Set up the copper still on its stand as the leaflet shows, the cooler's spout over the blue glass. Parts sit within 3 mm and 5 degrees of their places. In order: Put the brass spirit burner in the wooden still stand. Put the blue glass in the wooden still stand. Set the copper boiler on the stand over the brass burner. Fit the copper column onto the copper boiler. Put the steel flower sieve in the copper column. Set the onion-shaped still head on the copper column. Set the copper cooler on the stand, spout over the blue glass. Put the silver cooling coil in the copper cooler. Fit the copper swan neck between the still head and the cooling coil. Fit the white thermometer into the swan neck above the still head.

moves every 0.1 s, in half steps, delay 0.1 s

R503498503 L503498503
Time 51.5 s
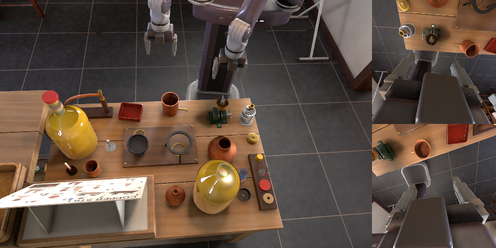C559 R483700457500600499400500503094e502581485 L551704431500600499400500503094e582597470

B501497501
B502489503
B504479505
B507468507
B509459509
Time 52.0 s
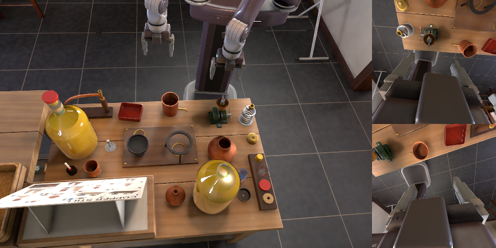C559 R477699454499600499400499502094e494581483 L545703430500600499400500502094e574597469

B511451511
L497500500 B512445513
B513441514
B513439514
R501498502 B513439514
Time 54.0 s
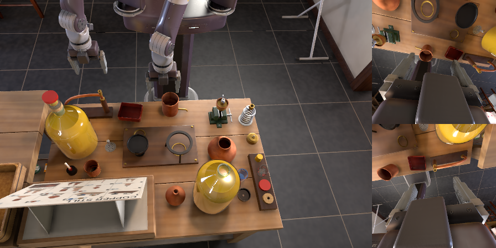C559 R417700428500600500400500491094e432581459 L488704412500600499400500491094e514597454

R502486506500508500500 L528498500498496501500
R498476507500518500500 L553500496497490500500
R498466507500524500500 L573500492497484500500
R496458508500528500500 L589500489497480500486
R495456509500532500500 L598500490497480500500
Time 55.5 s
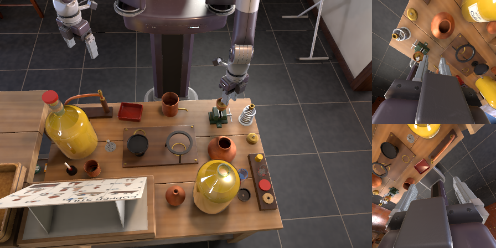C559 R414677433500600500413500549094e439571476 L557706403504600493419499441030e551594449

L598500490496480495500
L598500490496480495500
R500498503 L596502489496482495500
L588500488497484497500
L578500491499486496500
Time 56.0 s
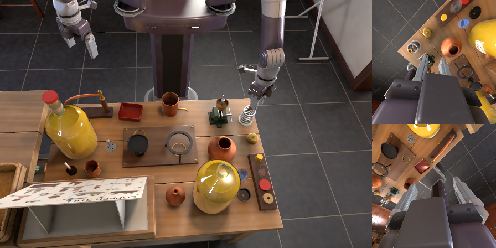C559 R415677433500600500413500549094e439571476 L581707400508599491430499429030e562597449

L562500494499490496500
L546498493497492497500
L529498497
L516498500499498498500
hold
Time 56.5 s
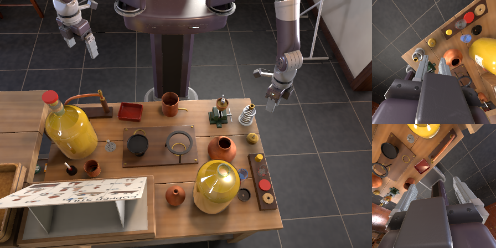C559 R415677433500600500413500549094e439571476 L595707398510599491436499423030e570600448

hold
hold
L501498502
hold
R501498504
hold
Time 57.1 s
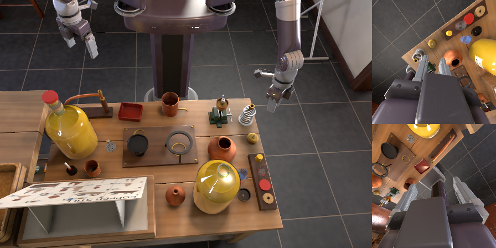C559 R415677433500600500413500549094e439571477 L595707398510599491436500423030e570600448

hold
hold
R500500503 L498502501
R500508503e500510500 L498508501e500510497
R500518503e500520500 L500518503e499520498
R498528501e500530500 L500528503e500530500
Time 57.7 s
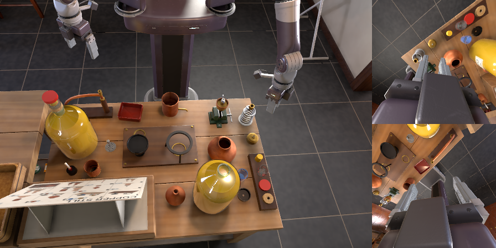C559 R415678433500600500413500549094e439572477 L595709398510599491436500423030e570601448

R498536501e499536498 L501534502e500538497
R500544503e498540494 L500544503e502544496
R500544503e498540494 L498544501e500544497
R500542503e499540496 L500542500e500542497
R500536503e500538500 L501534502e499538498
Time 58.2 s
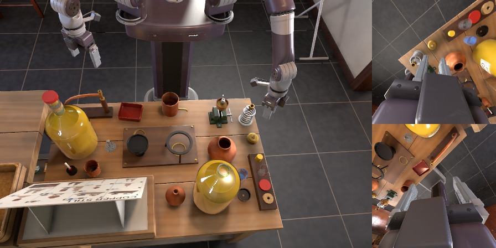C559 R415691433500600500413500549094e439584475 L595721398510599491436500423030e570614447

R500534503e501538502 L500534503e500536500
R500538503e500540500 L500538503e499540498
R501538502e500540500 L500538503e499540498
R500538500e500538500 L500536500e499540498
R498536501e500538500 L500536500e499540498
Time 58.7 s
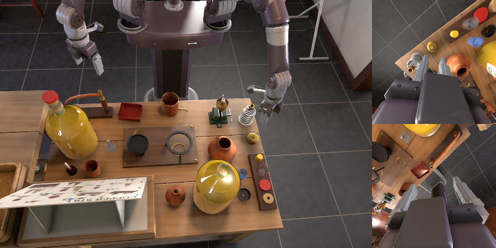C559 R415700433500600500413500549094e439593476 L595731398510599491436500423030e570622447

R500534503e501538502 L500534503e498538501
R500536503e500538500 L500536503e500540500
R500538503e499538498 L500536503e499540498
R501538502e499538498 L498538501e500540497
R500536500e500538500 L500536500e499538498
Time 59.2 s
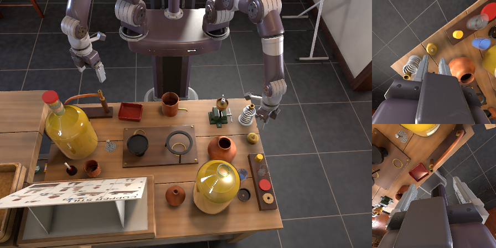C559 R415712433500600500413500549094e439605476 L595743398510599491436500423030e570635447

R498536501e500538500 L501536502e500538500
R500536503e500538500 L500536503e500538500
R500536503e500538500 L500536503e499538498
R500536503e500538500 L500536503e499538498
R498536501e500538500 L498534501e500538500
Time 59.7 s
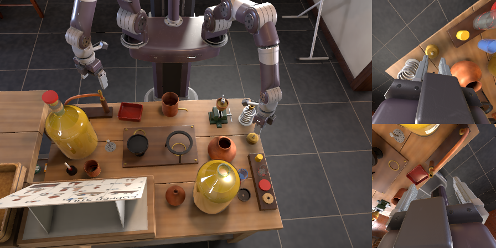C559 R415722433500600500413500549094e439614476 L595752398510599491436500423030e570644447

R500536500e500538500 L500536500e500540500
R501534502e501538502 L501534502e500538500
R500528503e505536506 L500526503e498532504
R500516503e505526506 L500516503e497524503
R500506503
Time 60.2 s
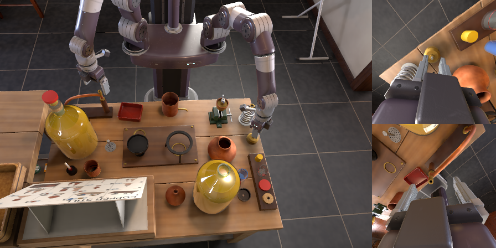C559 R415731433500600500413500549094e439625476 L595761398510599491436500423030e570654448

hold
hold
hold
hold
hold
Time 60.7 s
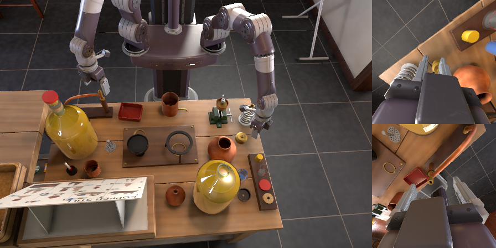C559 R415731433500600500413500549094e439626477 L595762398510599491436500423030e570655448

L491486502
L484476503500502500500
L478480505502504499500
L478490505500504500500
L485506504500504500500
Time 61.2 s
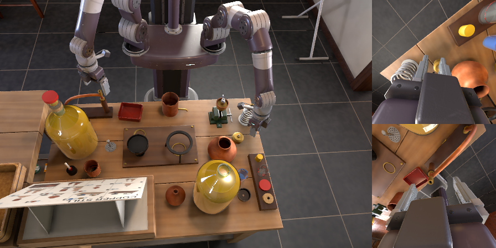C559 R414731433500600500413500549094e439626477 L591758399511599491434500425030e567652449

L494518502
L500518503500500500500
L501512502
hold
L498500501
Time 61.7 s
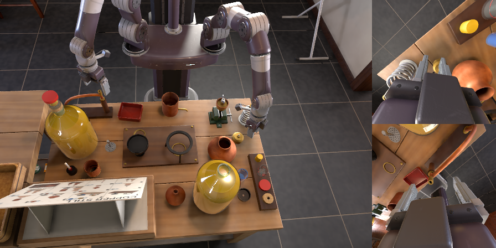C559 R415731433500600500413500549094e439626477 L590762399511599491434500425030e567654448

hold
hold
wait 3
L501498504
hold
hold
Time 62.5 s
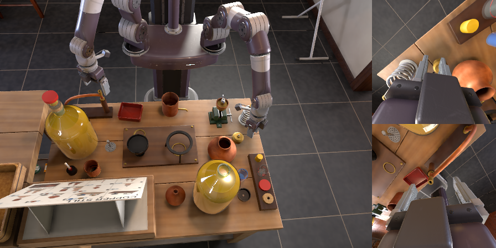C559 R415731433500600500413500549094e439626477 L590762399511599491434500425030e567654448

hold
L497496500500510500500
L496494501501520502500
L494494502503526500500
L491494502503532500500
L490492500503536500500
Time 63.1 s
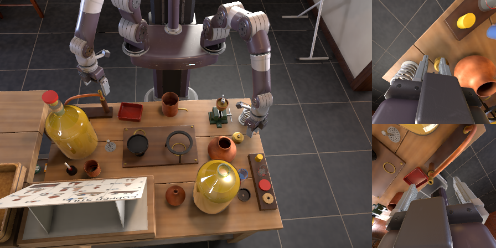C559 R415731433500600500413500549094e439626477 L590761399509599491425501434030e567653449

L491492502504536502500
L491494502503534503500
L491494502501534502500
L491494502501536502500
L491492502501536502500
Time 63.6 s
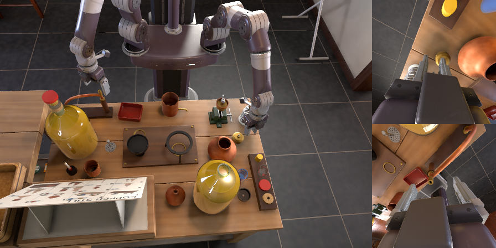C559 R415731433500600500413500549094e439626477 L587759399505599491406501467030e567652449

L491492502501534502500
L491494502501534502500
L491494502501536502500
L491492502501536502500
L490492500500534500500
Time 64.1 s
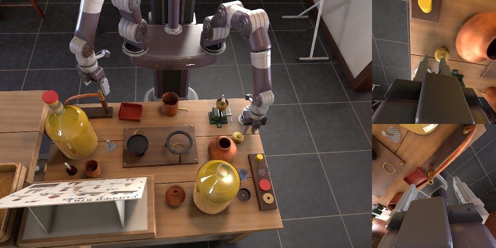C559 R415731433500600500413500549094e439626477 L585758399501600492400501497030e566652450

L490494500500534500500
L490496503500536503500
L491494502500536503500
L491494502498534501500
L490496503498534501500
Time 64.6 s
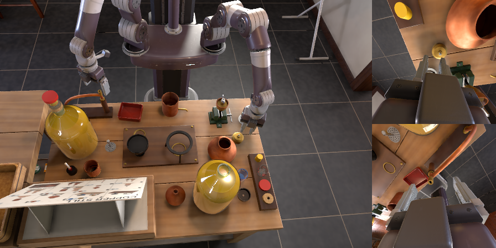C559 R415731433500600500413500549094e439626477 L582757399497600492406500535030e566651450

L490496503498536501500
L491496502500536503500
L491498502500534503500
L490500503498534501500
L490502503498534501500
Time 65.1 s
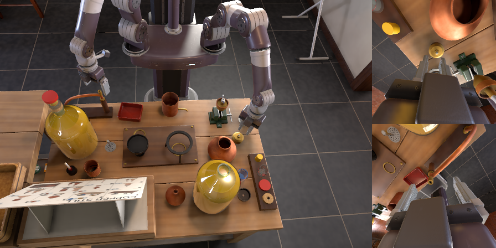C559 R415731433500600500413500549094e439626477 L579756399493600493423499564030e565651450

L491504502497534503500
L491506502497536503500
L494506502497534503500
L497506503497532503500
L498506501497528503500
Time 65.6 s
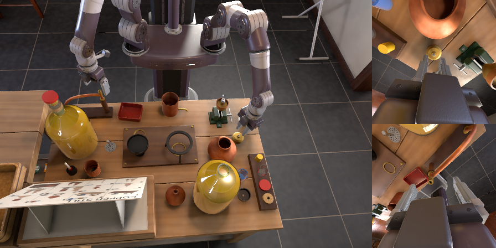C559 R415731433500600500413500549094e439626477 L577758400489599494449499586030e566653449

L500508500497520500500
L500510500497514500500
L500510503
L500510503
hold
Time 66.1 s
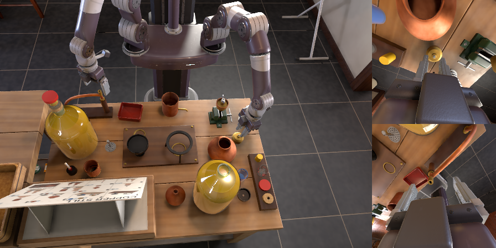C559 R415731433500600500413500549094e439626477 L577761400487599494462500592030e567654448

hold
hold
L500502503
L498506501
L497508503500502500500
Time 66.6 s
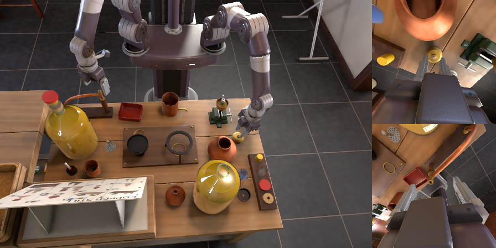C559 R415731433500600500413500549094e439626477 L576762400487599494462500592030e567655447

L497510503
L498510501
L498508501
L500508503
L500510503
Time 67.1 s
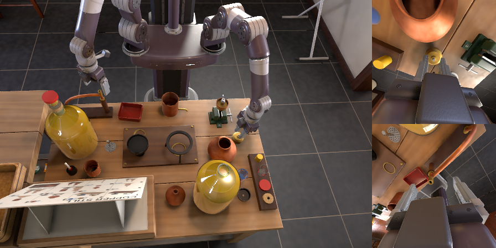C559 R415731433500600500413500549094e439626477 L576765400487599495462500593030e567657446

L498510501
L500508500
L501508502500500500500
L501510502
L500510503
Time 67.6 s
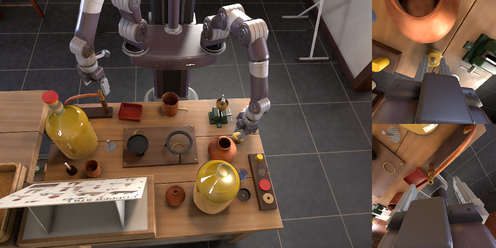C559 R415731433500600500413500549094e439626477 L576768400487599495462500593030e567658445

L500510503
L498510501
L498510501
L500508503
L501508502
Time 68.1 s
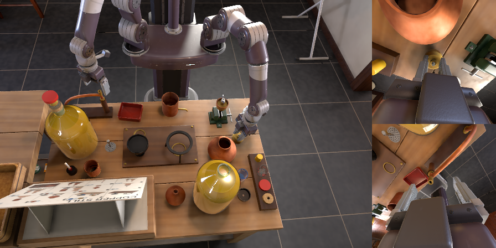C559 R415731433500600500413500549094e439626477 L576771400487599495462500593030e568661444

L501498502
hold
hold
hold
hold
hold
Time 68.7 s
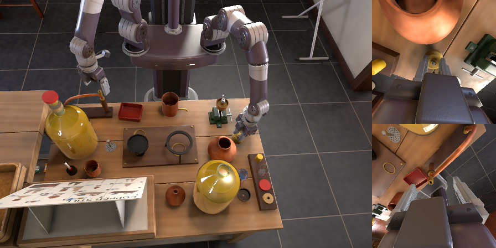C559 R415731433500600500413500549094e439626477 L576771400487599495462500593030e568661444

L498498501500500500479
hold
hold
L501498502
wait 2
L500496500
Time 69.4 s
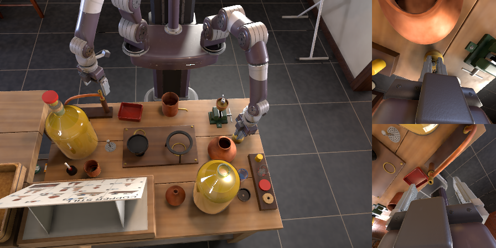C559 R415731433500600500413500549094e439626477 L576771400487599495462500593015e568661444

L500478500500494500500
L500456503500486500500
L500442503500478500500
L500438500500470500500
L502438499501464502500
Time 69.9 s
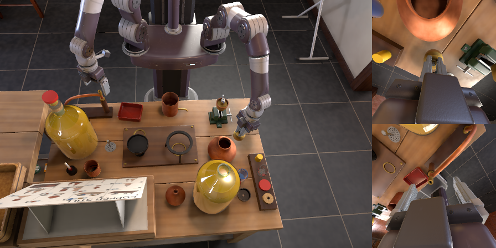C559 R415731433500600500413500549094e439626477 L576762400488599493450500587015e566655447

L502438499501464502500
L501438502500464500500
L501436502500464500500
L500438500500466500500
L500440500500466500500
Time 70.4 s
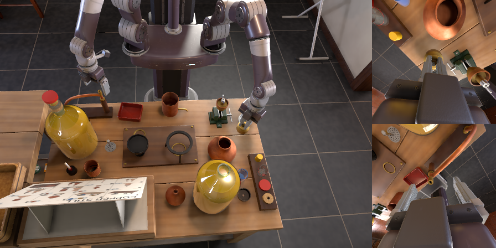C559 R415731433500600500413500549094e439626477 L576745400491599489423500564015e563645455

L500438500501464502500
L500438500503464500500
L497436500502464499500
L492436499500464500500
L483434495500464500500
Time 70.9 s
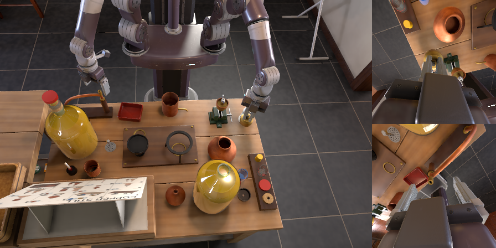C559 R415731433500600500413500549094e439626477 L575726399496599487405500531015e558636464

L471436493500464500500
L445448486500466500500
L421468482501466502500
L408496479501472502500
L406520479498482501500
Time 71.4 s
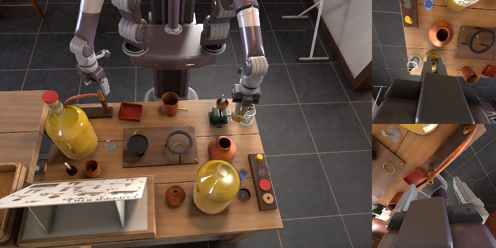C559 R415731433500600500413500549094e439626477 L561715395500599487400500501015e552633467

L404534477498498501500
L404538477498516501500
L404538477498524501500
L406540479500524503500
L406542479500524503500
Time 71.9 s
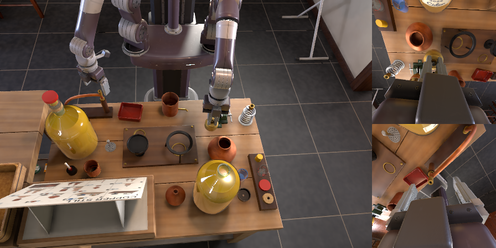C559 R414731433500600500413500549094e439626477 L535725388499599486400500508015e542637459

L406542479498522501500
L408546479498520501500
L414554480498520501500
L432570483498516501500
L453582489500510503500
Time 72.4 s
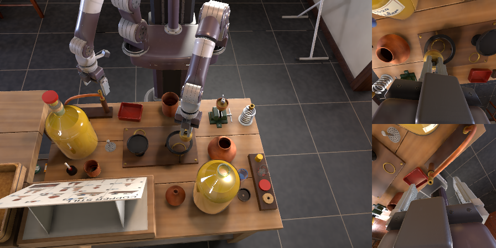C559 R414732433500600500413500549094e439626477 L508740381497599487404501528015e528651447

L476586496500506503500
L496584501
L503570503
L503552503
L503532503
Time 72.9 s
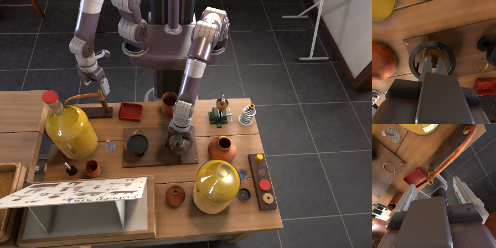C559 R414732433500600500413500549094e439626477 L505759381495599487405499530015e525660442

L504514502
L504504502
hold
hold
L501498502
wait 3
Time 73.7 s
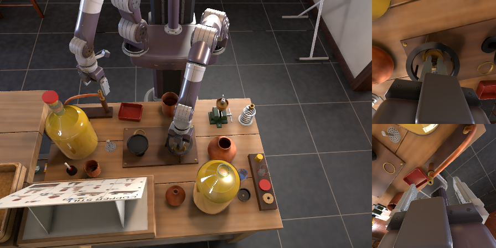C559 R414732433500600500413500549094e439626477 L505763381495599487405499530015e524663440

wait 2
L503500503
L502504506497500500500
L503506507
L503506507
L502506506499500498500
L503508503
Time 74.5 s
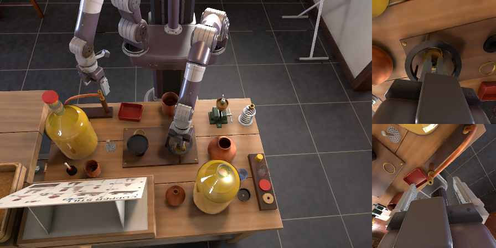C559 R414732433500600500413500549094e439626477 L505765382496599486405500530015e524663440

L503508503
L501508502
L501510502
L501508502
L501498502
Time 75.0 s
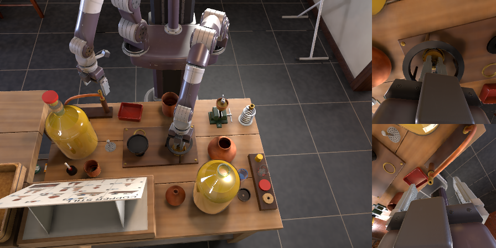C559 R414731433500600500413500549094e439626477 L506767382496599485405501530015e524664440

hold
hold
hold
hold
hold
L503498503500500500511
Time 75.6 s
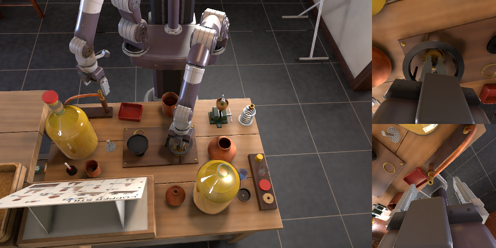C559 R414732433500600500413500549094e439626477 L506767382496599485405501530015e524664440

hold
L501498502
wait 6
L503498503
hold
hold
L501470502
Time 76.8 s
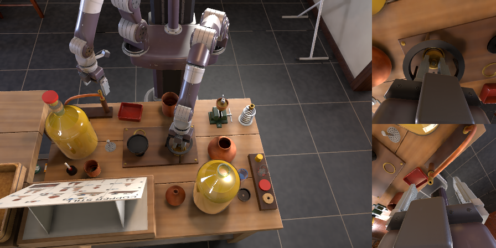C559 R414732433500600500413500549094e439626477 L506767382496599485405501530026e524664440

L503440500
L505418503498498501500
L515410509498496501500
L543428522498488501500
L576456536498480501511
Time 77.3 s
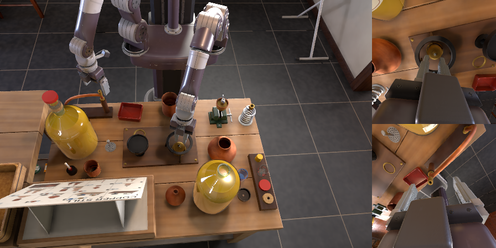C559 R414732433500600500413500549094e439626477 L508749383496599484404501528026e526654446

L592482541498476501500
L598496539499472498514
L603502522499468498500
L602504499497468500511
L599506473497468500500
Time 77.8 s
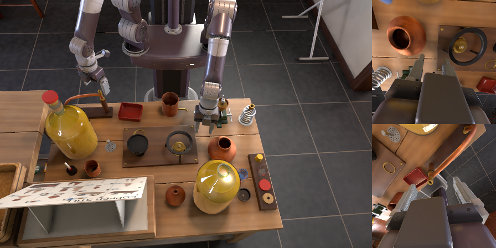C559 R414731433500600500413500549094e439626477 L534746391500598481400500503059e538644454

L593504453499470498511
L585502436497474497500
L574504427496476498500
L571504422494478499500
L568504419494480499500
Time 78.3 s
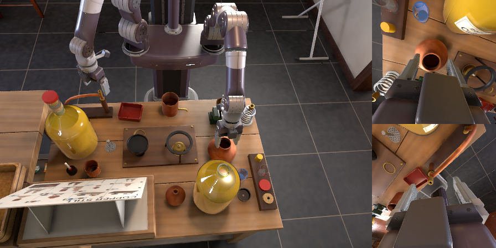C559 R414731433500600500413500549094e439626477 L559747373505598479403500476070e551654443

L567508417496482498500
L565516419495484497503
L556528429493486498500
L546540442494488499500
L528544465496492498500
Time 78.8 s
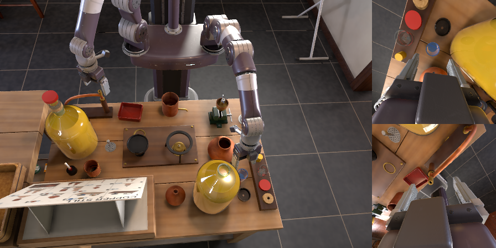C559 R415731433500600500413500549094e439626477 L575753353509597477407500462073e558676431

L513542484496496498500
L503528495497498500500
L502514499
L501506502
hold
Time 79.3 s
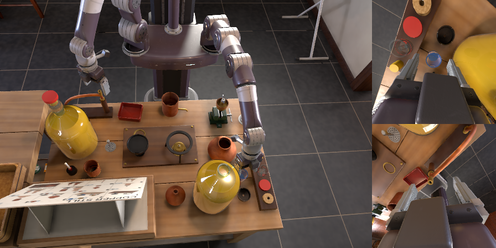C559 R415731433500600500413500549094e439626477 L576760351510597477408500460073e559683429

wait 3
L498498501
hold
hold
L500498503
hold
hold
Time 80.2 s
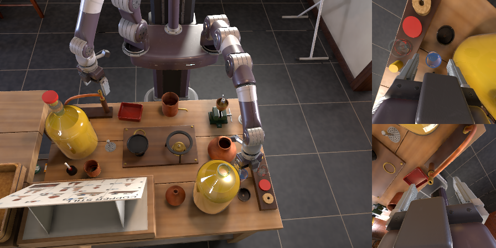C559 R415731433500600500413500549094e439626477 L576760350510597476408500460073e559683429

L498518501
L497536503
L498542501499500498500
L500540503
L500532503
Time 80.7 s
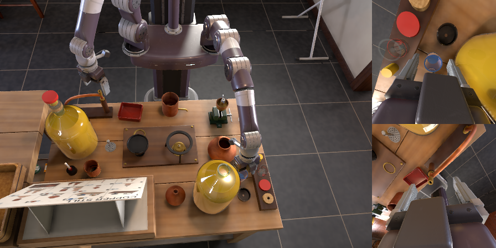C559 R415731433500600500413500549094e439626477 L576769350510597476408500460073e558688428

L500522503
L501510502
hold
hold
L500496503500500500468
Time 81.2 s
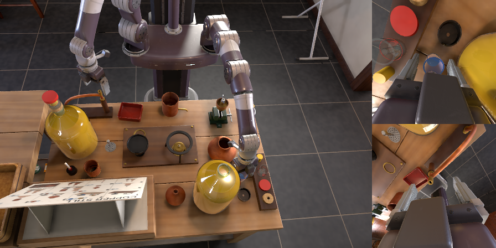C559 R415731433500600500413500549094e439626477 L576773350510597476408500460073e559690427

hold
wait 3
L501498502500500500493
hold
L500498503500500500504
hold
